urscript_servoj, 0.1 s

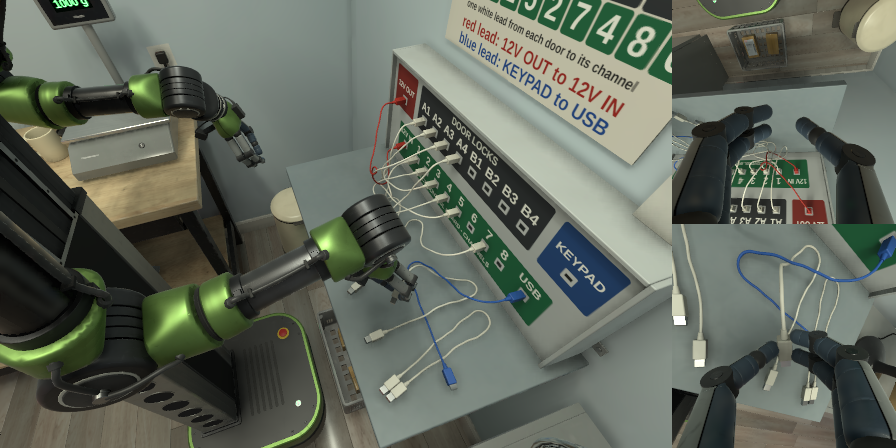R joints -7 -12 111 21 -95 56, 445 -166 99, 45 -16 -88, 52 -76 40, 11, tips 0 -13 145, 12 15 146, -12 14 146. L joints -10 -50 139 -42 -71 -76, 252 259 165, 37 -8 -93, 21 98 0, 24, tips 0 21 146, 12 -20 146, -12 -20 146. Torso joints 822. Base. Camera 267 -428 657, 16 62 -76, 95 -31 -5
servoj([-0.1198, -0.2079, 1.9314, 0.3699, -1.6609, 0.9848]) # right
rq_move(233) # right
set_thumb([0.000, -0.013, 0.145]) # right
set_index([0.012, 0.015, 0.146]) # right
set_middle([-0.012, 0.014, 0.146]) # right
servoj([-0.1818, -0.8813, 2.4324, -0.7346, -1.2464, -1.3242]) # left
rq_move(206) # left
set_thumb([0.000, 0.021, 0.146]) # left
set_index([0.012, -0.020, 0.146]) # left
set_middle([-0.012, -0.020, 0.146]) # left
set_torso([0.822])
set_base([0.000, 0.000, 0.0000])

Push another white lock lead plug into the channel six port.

servoj([-0.1916, -0.2096, 1.9334, 0.1439, -1.6434, 0.5077]) # right
rq_move(255) # right
set_thumb([0.000, -0.004, 0.141]) # right
set_index([0.012, 0.006, 0.143]) # right
set_middle([-0.012, 0.005, 0.143]) # right
